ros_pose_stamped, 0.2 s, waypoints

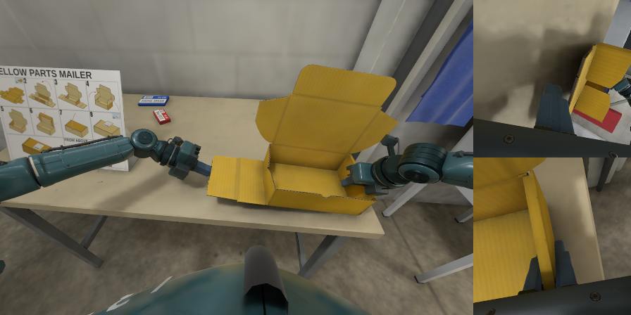R 487 -280 23, 45 15 -88, 6 -99 -14, 9. L 470 111 36, 5 -85 -52, 3 -52 85, 0. Base. Head 6 44. Camera 110 9 459, 72 7 -69, 10 -99 0
right_pose: {position: {x: 0.4869, y: -0.2804, z: 0.0230}, orientation: {x: -0.969, y: -0.014, z: -0.235, w: 0.073}}
right_gripper: {position: 0.0089}
left_pose: {position: {x: 0.4705, y: 0.1108, z: 0.0362}, orientation: {x: 0.873, y: 0.024, z: 0.015, w: 0.488}}
left_gripper: {position: 0.0000}
base: {forward: 0.0000, left: 0.0000, turn_left: 0.000}
head: {pan: 0.104, tilt: 0.768}

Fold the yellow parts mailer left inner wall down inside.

right_pose: {position: {x: 0.4869, y: -0.2804, z: 0.0170}, orientation: {x: -0.969, y: -0.028, z: -0.243, w: 0.018}}
right_gripper: {position: 0.0000}
left_pose: {position: {x: 0.4725, y: 0.0909, z: 0.0762}, orientation: {x: 0.873, y: 0.024, z: 0.015, w: 0.487}}
base: {forward: -0.0002, left: 0.0006, turn_left: 0.000}
